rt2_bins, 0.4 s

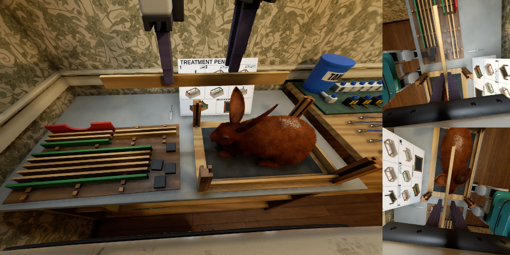R 478 -127 1194, -1 -1 -100, -100 0 1, 26. L 478 39 1161, 0 1 -100, 100 0 0, 9. Base. Head -3 50. Camera 147 -4 1340, 64 -3 -77, -5 -100 0

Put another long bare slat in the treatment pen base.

0 129 151 99 128 128 128 203 129 125 128 128 128 128 255 128 128 128 128 128
